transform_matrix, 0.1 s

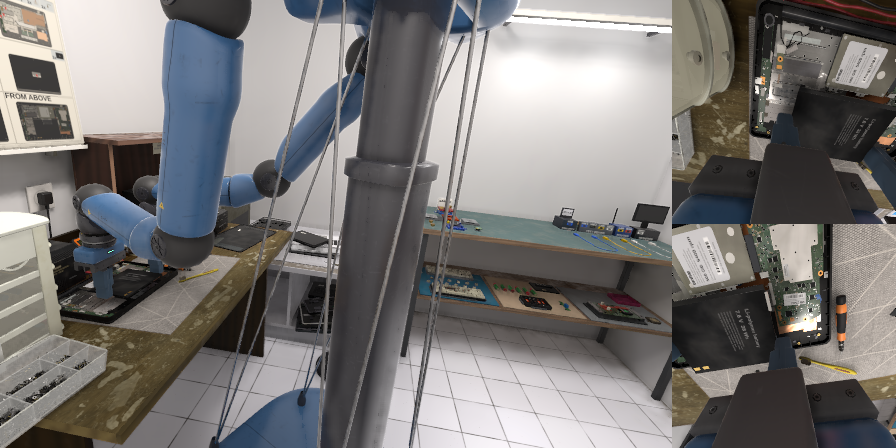R 510 86 48, 0 -2 -100, 47 -88 2, 0. L 466 233 48, -1 1 -100, 47 -88 -2, 0. Base. Camera -364 525 491, 53 -80 -29, -81 -57 10
right matrix: 0.885 0.466 -0.002 0.510 0.466 -0.884 -0.020 0.086 -0.011 0.017 -1.000 0.048; gripper: 0.000
left matrix: 0.882 0.471 -0.005 0.466 0.471 -0.882 0.015 0.233 0.002 -0.015 -1.000 0.048; gripper: 0.000
base: 0.000 0.000 0.000

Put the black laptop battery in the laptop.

right matrix: 0.883 0.470 -0.003 0.509 0.470 -0.883 0.001 0.092 -0.002 -0.002 -1.000 0.046
left matrix: 0.882 0.471 0.008 0.468 0.471 -0.882 -0.001 0.228 0.006 0.004 -1.000 0.046
